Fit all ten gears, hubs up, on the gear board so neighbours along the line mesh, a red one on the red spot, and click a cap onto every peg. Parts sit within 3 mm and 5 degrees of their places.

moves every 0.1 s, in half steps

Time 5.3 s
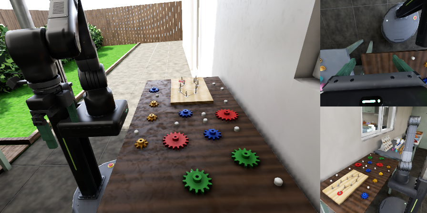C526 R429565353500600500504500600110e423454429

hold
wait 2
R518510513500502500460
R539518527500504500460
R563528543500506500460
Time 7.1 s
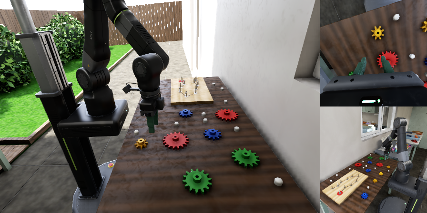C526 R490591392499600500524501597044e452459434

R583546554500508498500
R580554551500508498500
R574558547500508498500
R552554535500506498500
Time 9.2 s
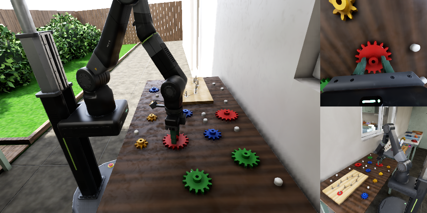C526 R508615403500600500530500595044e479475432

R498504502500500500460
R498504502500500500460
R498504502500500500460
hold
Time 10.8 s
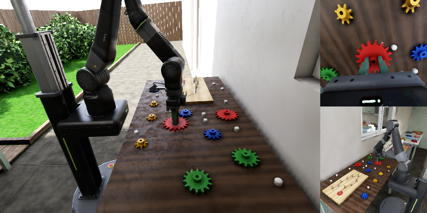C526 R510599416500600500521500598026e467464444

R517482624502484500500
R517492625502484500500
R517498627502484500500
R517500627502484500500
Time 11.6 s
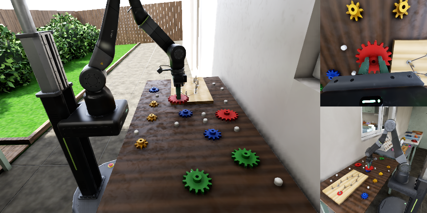C526 R517596470500600500497500600026e465463472

R519502628500484500500
R519502628500484500500
R517502625502484500500
R517502625502484500500
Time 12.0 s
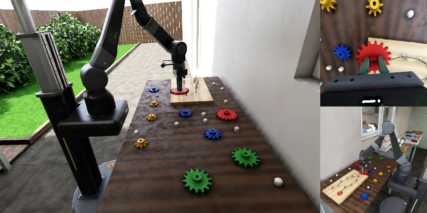C526 R521596497500600499485501599026e465466486

R517502625502484500500
R519502628502482498500
R519502626502482498500
R517502625502484500500
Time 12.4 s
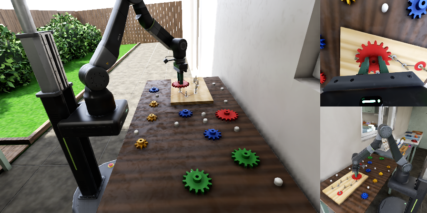C526 R525596521500600499474501597026e467472499

R517502624502484500500
R517500624502484500500
R515500623502484498500
R515500625502484498500
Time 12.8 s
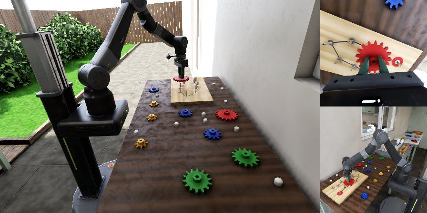C526 R530596551500600500461500592026e468481513

R517502625500484500500
R516504617500484500500
R510512586502488500500
R505516549502492498500
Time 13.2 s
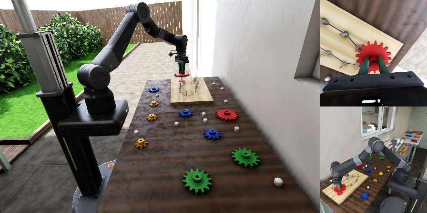C526 R533597576500600499451500587026e470494525

R501510520
R499502504
hold
hold
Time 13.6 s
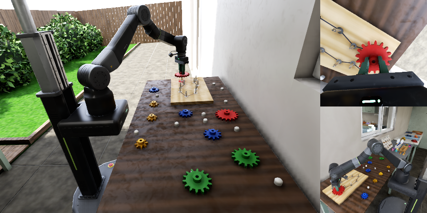C526 R533599579500600500450500587026e471496527

hold
hold
hold
R499500496
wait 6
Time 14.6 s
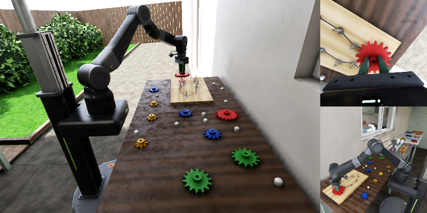C526 R534599578500600500450500587026e471496527

R495500495
R493502493
R495506493
R498510498
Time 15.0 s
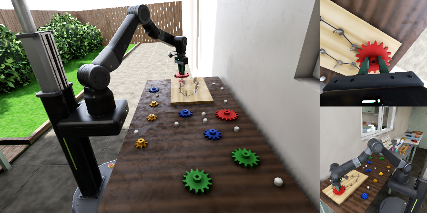C526 R533600577500600500450500587026e470495527

R498520498
R498528498
R498530498
R498528498
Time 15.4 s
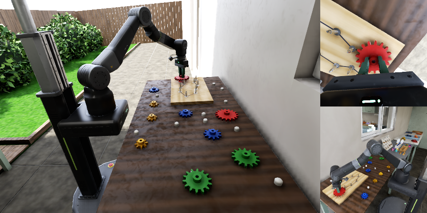C526 R533605577500600500450500587026e472498528

R498524498
R498520498
R498514500
hold
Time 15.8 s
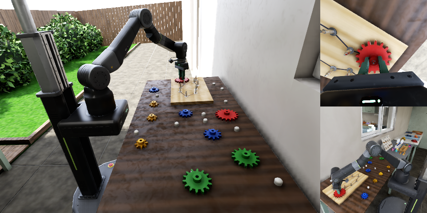C526 R533609577500600500450500587026e472500529

hold
R498502498
hold
hold
R498502498500500500518
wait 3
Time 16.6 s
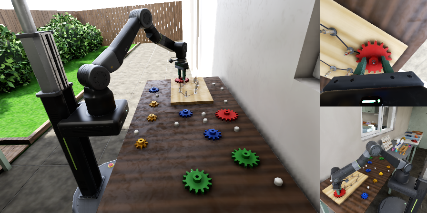C526 R533609577500600500450500587044e472500529

hold
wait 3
R496478497
R491456489
R475446460500502502500
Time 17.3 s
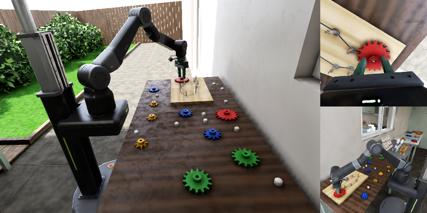C526 R532605577500600500450500587044e471497528

R457454428498504502500
R446470410498504502500
R441488403499504504500
R441500403499504504500
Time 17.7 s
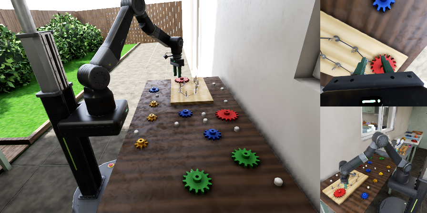C526 R523598562499600499452500588044e465482517

R441500401498504502500
R439500401498506502500
R439500401497506504500
R441502403497504504500
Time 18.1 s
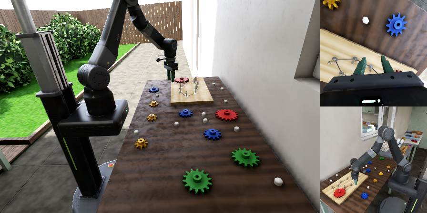C526 R511598541497600499456500590044e459471506

R441502403497504504500
R441500401
R441502401498504502500
R441504401498506502500
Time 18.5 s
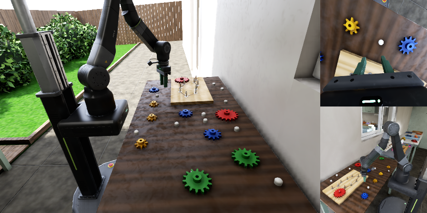C526 R496598517495600498458500591044e453464496

R441510403499504504500
R442518405499504504500
R447528412498504502500
R462536436498504502500
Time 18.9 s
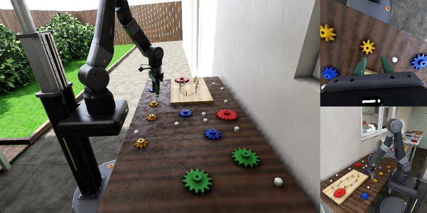C526 R484602498493600498462500592044e451460489

R479536465
R492524485
R497508495
hold
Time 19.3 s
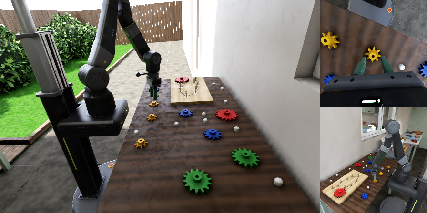C526 R482606493492600497462500593044e455462490

hold
hold
hold
R500504500
hold
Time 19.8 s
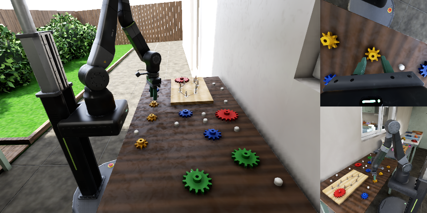C526 R482606493492600497462500593044e455462490

hold
hold
R497528495
R495550491
R497546494
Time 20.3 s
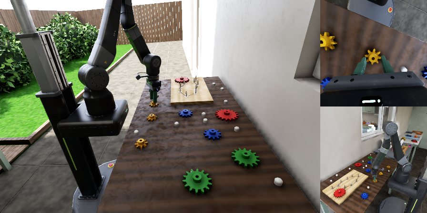C526 R481612492492600497462500593044e459466494

R498526498
R498512498
hold
hold
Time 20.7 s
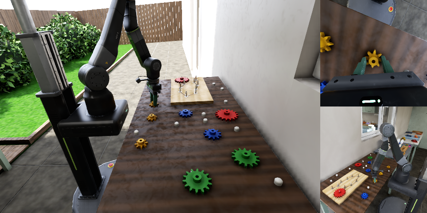C526 R481615492492600497462500593044e462468496

R500502500500500500460
R500502500500500500460
R500502500500500500460
R498502498500500500464
hold
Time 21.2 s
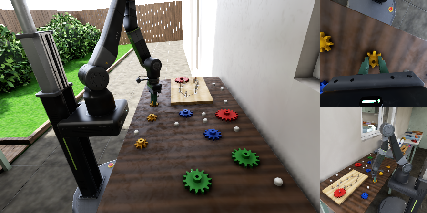C526 R481615492492600497462500593026e462468496

hold
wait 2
R500478500
R503454505
R517434523
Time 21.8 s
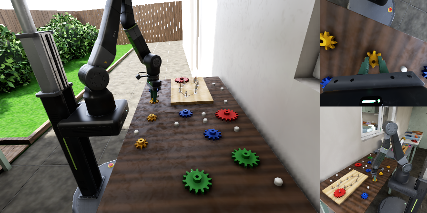C526 R482608493492600497462500593026e458465493

R536426545
R554438566
R564462577500498500500
R569482584
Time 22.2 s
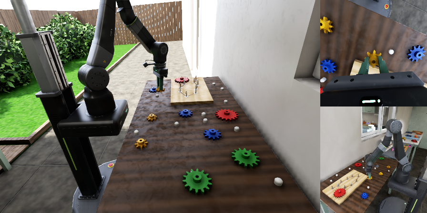C526 R494596508492600496462500592026e451461490

R569492588
R571496588
R571500586
R569502586502498500500
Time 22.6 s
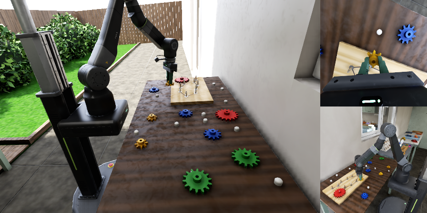C526 R509595527492600496461500592026e459468499

R569502588
R571502588
R571502586500498498500
R569502586
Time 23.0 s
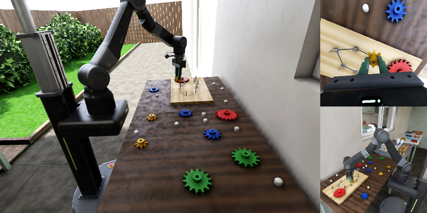C526 R525596546492600496460500592026e467478510

R566504582
R550512563
R529516538
R512512516
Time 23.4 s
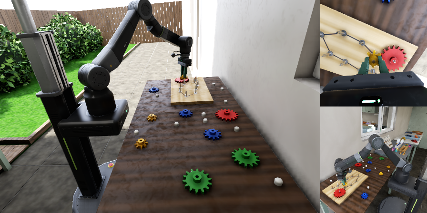C526 R534598558492600496460500592026e474489518

hold
hold
R498500498
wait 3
R496498497
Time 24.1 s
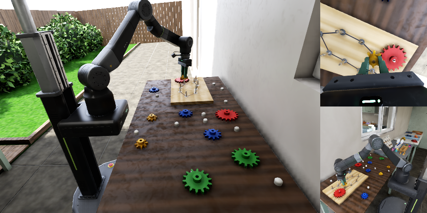C526 R535598558492600496460500592026e474490518

hold
hold
hold
R498508498
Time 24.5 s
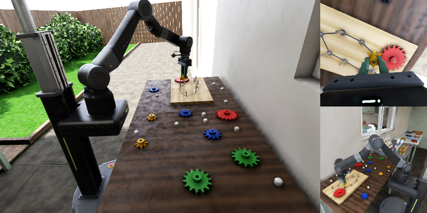C526 R534598558492600496460500592026e474490518

R498516498
R498526498
R498530498
R498532498
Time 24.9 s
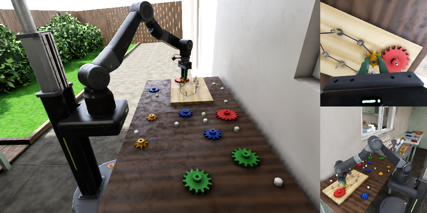C526 R534604558492600496460500592026e475492519

R498528500
R498524500
R498520498
R498514498
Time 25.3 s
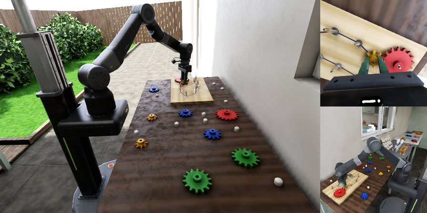C526 R534608558492600496460500592026e477495521

hold
R498502500
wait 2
R498502498500500500518
hold
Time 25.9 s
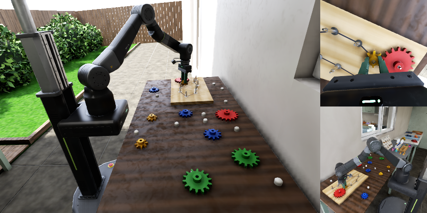C526 R534609558492600496460500592026e477495521

hold
hold
R498502500
hold
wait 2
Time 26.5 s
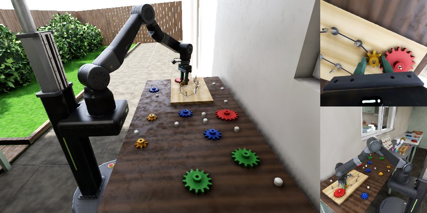C526 R535609558492600496460500592044e477495521

R498478498500502500500
R498456488500504500500
R495446447502508498500
R493456404502512498500
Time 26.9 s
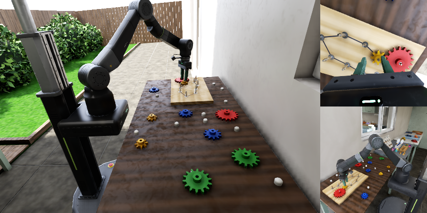C526 R534600551492600497464500593044e475489516

R492472380500514498500
R491490374500514498500
R491500372500514500500
R489502371500514500500
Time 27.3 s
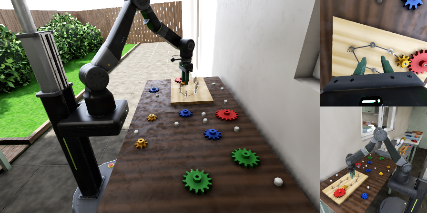C526 R533598527493600499473499596044e474478502

R489502371498516498500
R491500372498516498500
R491500372500514498500
R492500370500514500500
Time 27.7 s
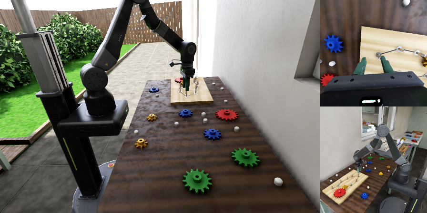C526 R531598500494600500484499599044e474472488

R492500370498514500500
R491502372498514498500
R491502372498514498500
R491500372498514498500
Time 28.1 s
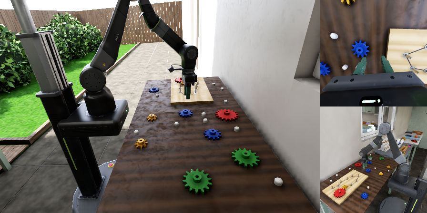C526 R529598469495600500496500600044e474469474

R491500372498514498500
R491502372498514498500
R491502372498514498500
R493502372500516500500
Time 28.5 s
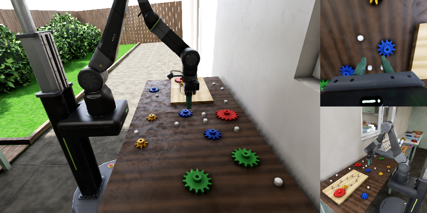C526 R527598445496600501505500600044e475468460

R493502372500516500500
R493502372498514498500
R491500372496514497500
R493500372498514498500
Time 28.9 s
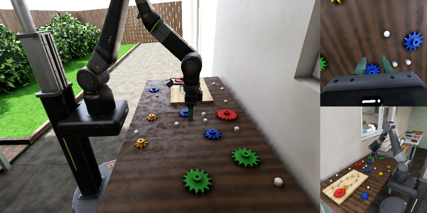C526 R526598417497600501517499599044e475469445

R493502372498514500500
R493502372498514500500
R493500372498514498500
R491502374498514498500
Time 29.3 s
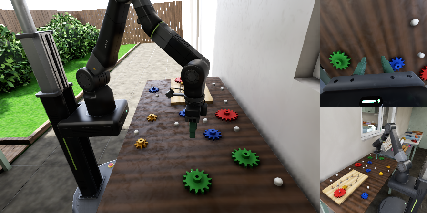C526 R524598386499600501528499596044e476474429

R491504374498516500500
R491508374498516500500
R493520376498514498500
R491530386498514498500
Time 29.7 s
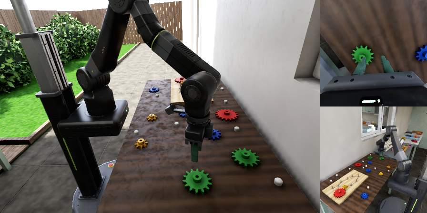C526 R522601359500600501539499592044e477482414

R495536421498510500500
R497534461498506500500
R499522490
hold
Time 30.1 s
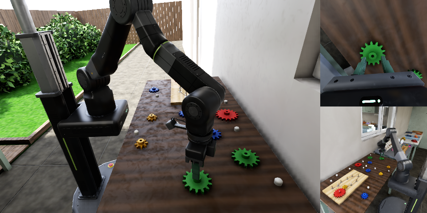C526 R522607350500600501543499591044e479489406

hold
R498500502
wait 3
R499500504
hold
hold
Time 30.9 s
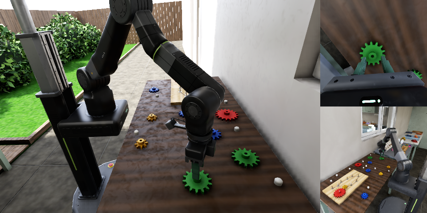C526 R522607350500600500542500591044e479489406

R497500504
hold
R496514499
R494538497
R492546497
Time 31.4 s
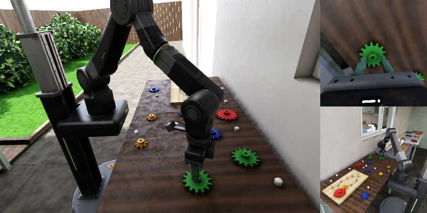C526 R522609350500600500542500591044e480491405

R494534499
R498516500
R498506502
hold
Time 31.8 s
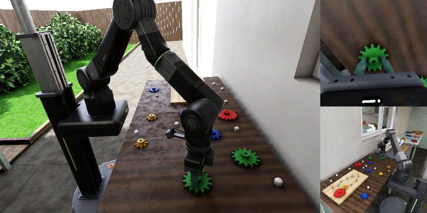C526 R521615350500600500542500591044e481493403

hold
R500500502498500500460
R500500502498500500460
R500500502500500500460
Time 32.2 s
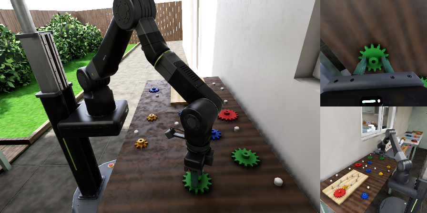C526 R521615350500600500542500591044e482493403

hold
hold
hold
hold
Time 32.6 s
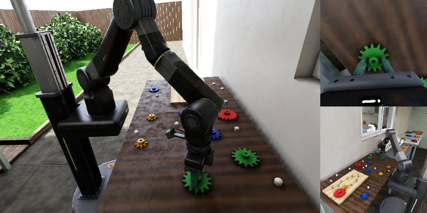C526 R521615350500600500542500591044e482493403

hold
R498500502500500498460
hold
hold
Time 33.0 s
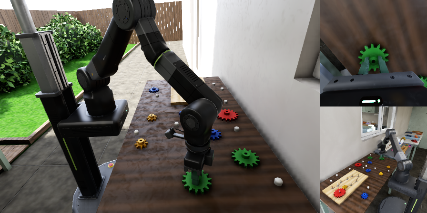C526 R521615350500600500542500591026e481493403

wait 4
R498478502
R499452510500498500500
R499428538500492500500
R500420573500486500500
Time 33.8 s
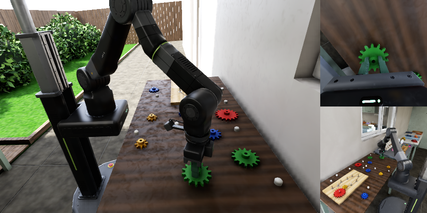C526 R521608351500600500541500591026e478487408

R502434603500484500500
R502460619500484502500
R503482628500486502500
R502492630500486500500
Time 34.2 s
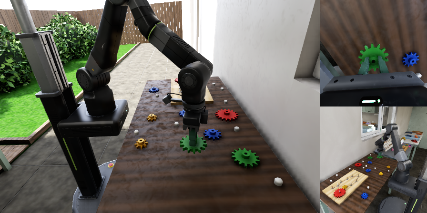C526 R522596377500600499529501596026e474474424

R500498629502484498500
R500500631502484500500
R502500632502484500500
R502500632500484500500
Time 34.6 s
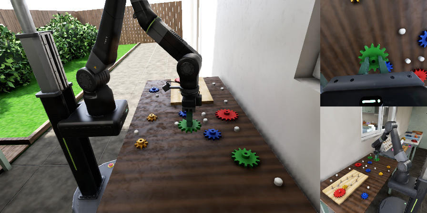C526 R523596405500600500518500598026e472468439

R502500630500484500500
R502502630502486500500
R502502630502486498500
R502502630502484498500
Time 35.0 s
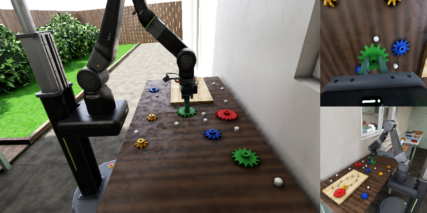C526 R524596433500600500507500600026e471465454

R502500630502484500500
R502500630502484500500
R502500630502484500500
R504500630502486500500
